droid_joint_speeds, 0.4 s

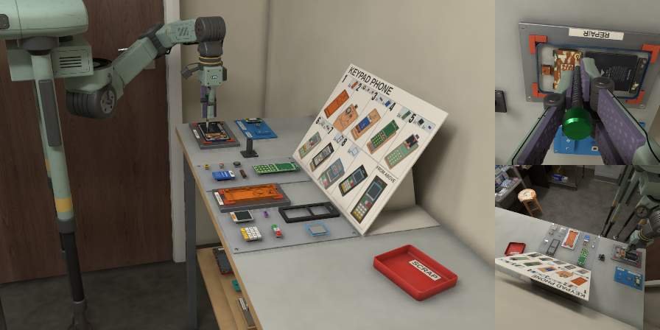R joints -46 106 63 124 61 102 100, 546 -121 935, 0 0 -100, 9 100 0, 6. Torso joints 557. Base. Camera 32 -1436 1420, 40 81 -42, 90 -43 3

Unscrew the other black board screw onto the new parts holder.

[0.07, -0.05, -0.02, 0.01, 0.02, 0.05, 1.72, 1.00, 0.002, 0.000, 0.000, 0.000]
